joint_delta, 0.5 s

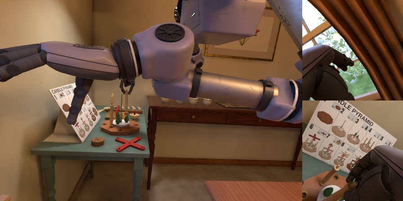R joints -41 46 136 5 -59 50, 314 -375 248, 1 0 -100, 98 -17 1, 11, tips 15 35 124, 22 62 125, 5 60 125, -12 43 56, -28 40 51. L joints -36 23 134 -29 -33 60, 388 333 342, 61 -1 -79, -77 -26 -58, 96, tips 15 12 123, 26 -105 124, 5 -106 125, -16 -106 122, -40 -102 103. Torso joints 679. Base. Camera 225 601 406, -6 -98 -20, -100 4 7

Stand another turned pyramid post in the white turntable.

R498359429471567374489t502513496i499492497m500495498r500499500l500500500 L500499500500501499500 B500500500
